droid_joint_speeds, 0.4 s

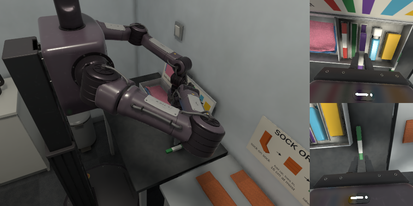R joints 72 50 -99 113 -72 -19 151, 376 -190 86, 0 1 -100, -1 -100 -1, 20. L joints 77 6 -99 72 -76 -9 155, 478 -14 90, -1 1 -100, 0 -100 -1, 16. Torso joints 798. Base. Camera 7 -695 847, 34 68 -65, 90 -43 3

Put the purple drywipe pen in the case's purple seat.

[0.00, 0.01, 0.00, 0.00, 0.00, 0.00, -0.01, 0.82, -0.01, -0.03, -0.01, -0.04, 0.01, 0.00, -0.02, 0.91, 0.000, 0.000, 0.000, 0.000]
